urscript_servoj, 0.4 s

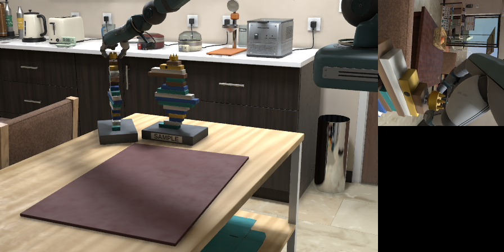R joints 2 62 61 -2 -55, 878 -54 292, 49 -51 -70, 78 62 9, 20, tips 15 22 124, 15 72 125, 7 43 74. Torso joints 787. Base. Camera -121 1377 526, 43 -86 -27, -90 -44 -1
servoj([0.0432, 1.0750, 1.0646, -0.0341, -0.9594])
rq_move(202)
set_thumb([0.015, 0.022, 0.124])
set_index([0.015, 0.072, 0.125])
set_middle([0.007, 0.043, 0.074])
set_torso([0.787])
set_base([0.000, 0.000, 0.0000])

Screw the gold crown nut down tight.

servoj([0.0433, 1.0764, 1.0622, -0.0320, -0.9583])
rq_move(226)
set_thumb([0.015, 0.031, 0.123])
set_index([0.016, 0.065, 0.124])
set_base([0.000, 0.000, -0.0002])
